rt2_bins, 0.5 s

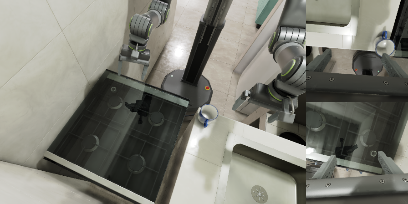R 612 -247 185, 31 -11 -94, 36 -91 22, 91. L 641 235 253, 0 0 -100, 0 -100 0, 110. Camera 1006 -5 748, -47 -16 -87, -38 92 4

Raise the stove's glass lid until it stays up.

0 98 124 104 93 96 187 84 128 128 128 128 128 128 0
